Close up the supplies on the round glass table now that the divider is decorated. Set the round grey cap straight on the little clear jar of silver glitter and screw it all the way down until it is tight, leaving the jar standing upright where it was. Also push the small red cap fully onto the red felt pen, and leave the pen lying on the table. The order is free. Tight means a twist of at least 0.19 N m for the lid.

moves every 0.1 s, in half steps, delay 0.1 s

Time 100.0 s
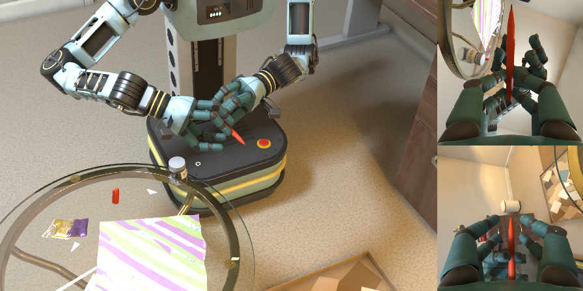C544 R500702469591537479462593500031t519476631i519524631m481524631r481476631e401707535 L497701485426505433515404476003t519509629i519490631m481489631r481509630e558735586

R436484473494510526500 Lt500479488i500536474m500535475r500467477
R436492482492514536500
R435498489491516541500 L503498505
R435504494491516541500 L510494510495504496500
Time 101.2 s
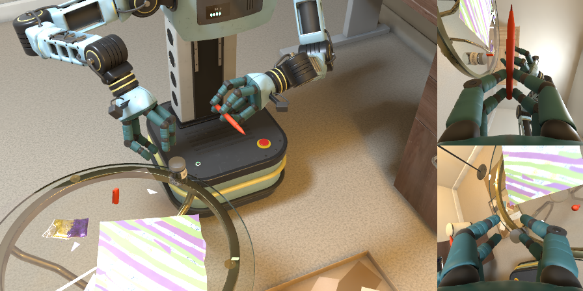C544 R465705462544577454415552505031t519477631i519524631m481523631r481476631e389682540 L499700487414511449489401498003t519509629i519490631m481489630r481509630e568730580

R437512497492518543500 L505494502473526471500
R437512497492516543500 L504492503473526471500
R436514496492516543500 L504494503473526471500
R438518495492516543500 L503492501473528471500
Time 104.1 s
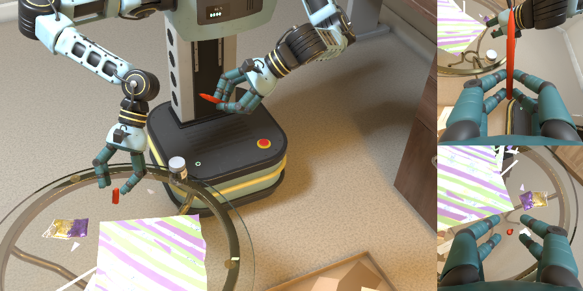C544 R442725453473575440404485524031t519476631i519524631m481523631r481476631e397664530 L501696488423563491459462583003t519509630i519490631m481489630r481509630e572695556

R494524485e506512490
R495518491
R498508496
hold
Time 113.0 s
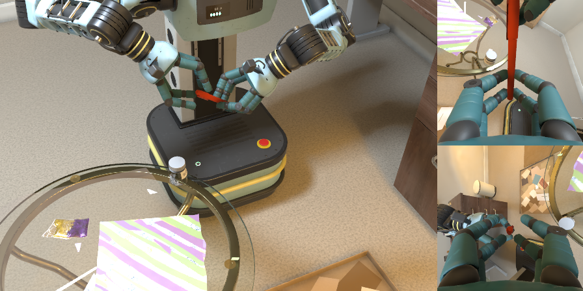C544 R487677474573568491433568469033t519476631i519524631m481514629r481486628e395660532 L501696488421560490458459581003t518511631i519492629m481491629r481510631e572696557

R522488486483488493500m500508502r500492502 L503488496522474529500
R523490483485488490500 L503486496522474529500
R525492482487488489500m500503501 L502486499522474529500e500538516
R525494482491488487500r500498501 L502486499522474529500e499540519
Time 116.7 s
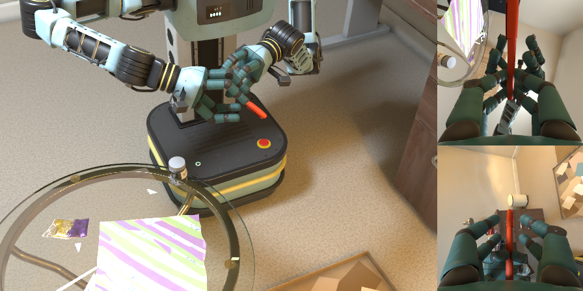C544 R508682470593533487466594498031t519477631i519524631m481523631r481477631e399662527 L501679482435502424519404481003t519510630i519491630m481491629r481510631e559729577

hold
hold
Rm500493501r500508501
Rm500486496r500514496
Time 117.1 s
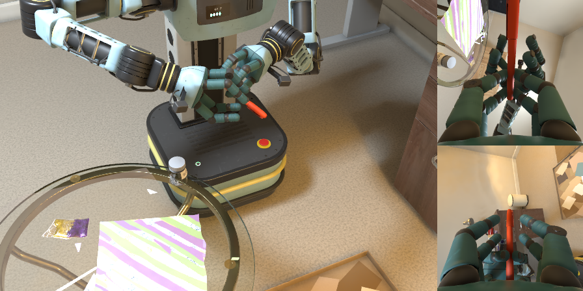C544 R508682470593533487466594498031t519477631i519524631m481523631r481477631e399662527 L501679482435502424519404481003t518510630i519491630m481490630r481509631e559729577

Rm500486496r500514496
Rm500486495r500514495
Rm500486494r500514494
Rm500487494r500514494
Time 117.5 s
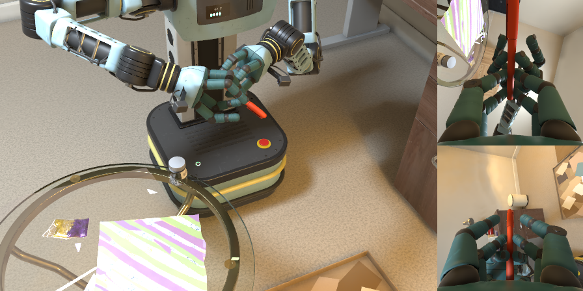C544 R508682470593533487466594498031t519477631i519524631m481511628r481488629e399662527 L501679482435502424519404481003t518510630i519491630m481490630r481509631e559729577

Rm500487494
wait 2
R501498502 Lt500488494i500518491m500518491r500480489
Lt500501500i500501500m500499500r500499500
Lt500502500i500498500m500498500r500502500
Lt500504500i500496500m500496500r500504500
Lt500506500i500494500m500494500r500507500
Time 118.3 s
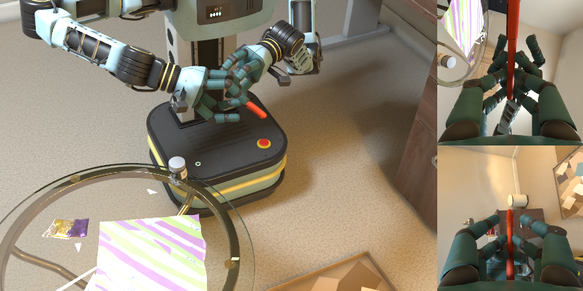C544 R508682470593533487466594498031t519477631i519524631m481511628r481489629e399662527 L501679482435502424519404481007t518512631i519489631m481488630r481511631e559729577

Lt500506500i500493500m500493500r500508499
Lm500496501r500505500
hold
Lt500503501i500499501
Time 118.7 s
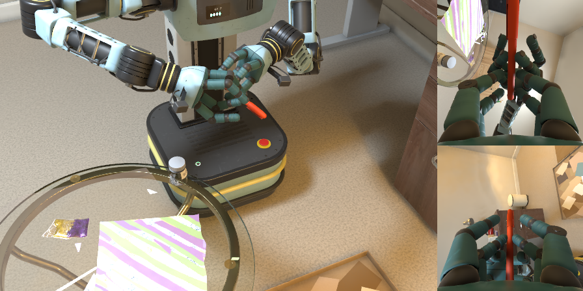C544 R508682470593533487466594498031t519477631i519524631m481511628r481489629e399662527 L501679482435502424519404481018t518517630i519483630m481482630r481518631e559729577

Li500499501
Lt501503501
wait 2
Lt500503501
L506498506i500499500
L513498516
L520498524
L524498528
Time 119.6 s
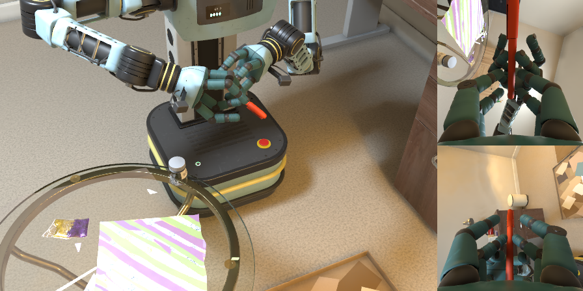C544 R508682470593533487466594498031t519477631i519524631m481511628r481488629e399662527 L502679483435502424519404481021t519519631i519482631m481482631r481519631e559729578

L530498534t500501500
L540498544t500499499
L554496557t500498499
L567496569
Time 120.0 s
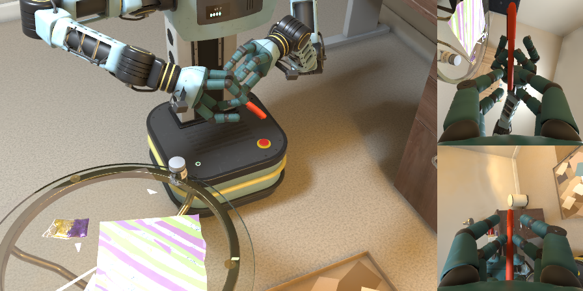C544 R508682470593533487466594498031t519477631i519524631m481511628r481489629e399662527 L507679489435502424519404481023t519520631i519481631m481482631r481519631e563731581

L572496575t500499500
L572498575
L564498568
L554498557
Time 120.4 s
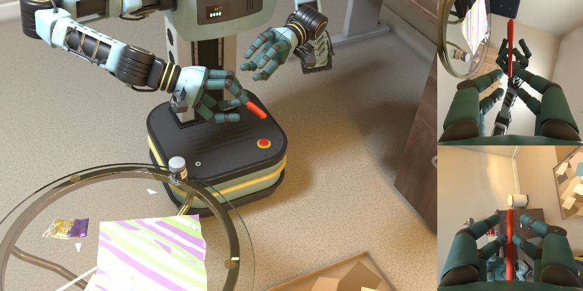C544 R508682470593533487466594498031t519477631i519524631m481511628r481489629e399662527 L519679501435502424519404481021t519519631i519481631m481482631r481519631e571735590

L538498541
L521498523
hold
hold
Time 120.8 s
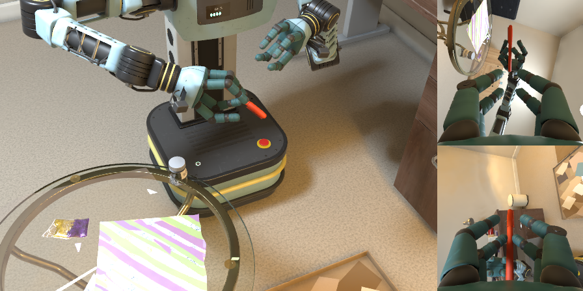C544 R508682470593533487466594498031t519477631i519524631m481511628r481489629e399662527 L526679509435502424519404481021t519519631i519481631m481482631r481519631e576737596

hold
R499500503
R490502499497500504500
R472506495492502507500
R453512489488504511500
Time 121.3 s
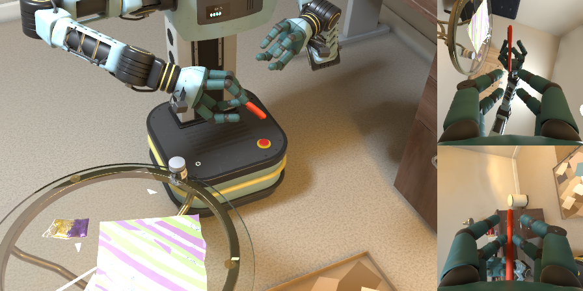C544 R508682470593534487466594498031t519477631i519524631m481511628r481489629e399663527 L527679509435502424519404481021t519519631i519481631m481482631r481519631e576737596

R434518483482506517500
R421526479477506521500e469516535
R411530478473508526500e470518537
R408534477470508530500e469524539
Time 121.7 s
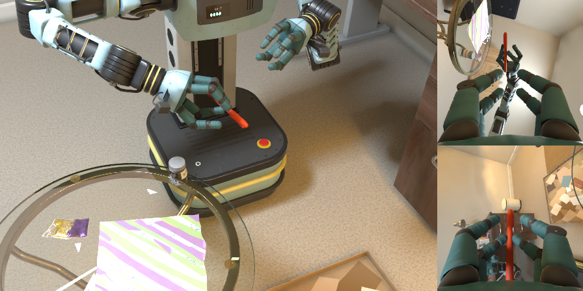C544 R497685467590540481458590490031t519477631i519524631m481511628r481489629e394665532 L527678509435502424519404481021t519519631i519481631m481482631r481519631e576737596

R408538477468508533500e473536539
R412542475465510537500
R420544475463510541500e483568527 Le500502500
R432544475460510544500e493586517
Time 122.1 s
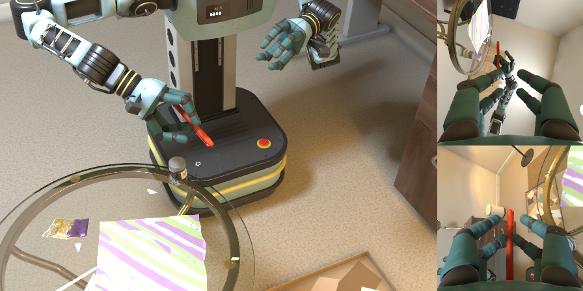C544 R481692462580550468442578476031t519477631i519523631m481511628r481489629e389672539 L527679509435502424519404481021t519519631i519481631m481482631r481519631e576737597

R448542471457510551500e506588503
R468538465452510558500e510546493
R488526465455508552500e509506486
R501510472465506540500e510492481
